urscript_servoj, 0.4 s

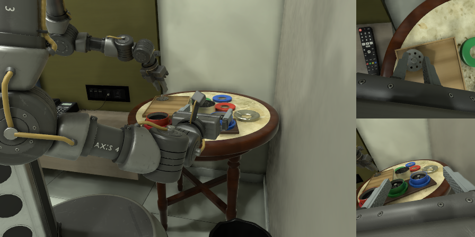R joints -18 4 2 89 -47 17 -10, 395 -105 270, 72 69 0, 69 -72 0, 110. L joints -4 33 -20 102 -11 -69 -107, 445 401 201, 41 27 -87, 54 -84 0, 30. Torso joints 664. Base. Camera 56 -697 532, 36 85 -38, 91 -40 -4
servoj([-0.3131, 0.0780, 0.0389, 1.5562, -0.8147, 0.2919, -0.1736]) # right
rq_move(0) # right
servoj([-0.0706, 0.5829, -0.3414, 1.7729, -0.1867, -1.2121, -1.8722]) # left
rq_move(186) # left
set_torso([0.664])
set_base([0.000, 0.000, 0.0000])

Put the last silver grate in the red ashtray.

servoj([-0.3125, 0.0783, 0.0384, 1.5539, -0.8147, 0.2935, -0.1749]) # right
servoj([-0.0436, 0.5957, -0.4390, 1.6778, -0.0913, -1.1314, -1.8838]) # left
set_base([0.000, 0.000, 0.0004])
